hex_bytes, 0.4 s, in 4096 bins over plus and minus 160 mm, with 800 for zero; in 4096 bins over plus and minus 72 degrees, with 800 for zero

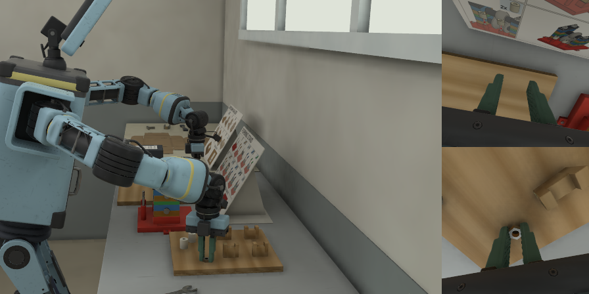R -24 618 1384, 0 100 -1, 97 0 -26, 16. L -82 548 2024, 1 100 0, 14 0 -99, 35. Base. Camera 648, 1 22 98, 100 -3 0

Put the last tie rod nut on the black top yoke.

A0573464B7F8802628EA7800800800800800800AD6800800800
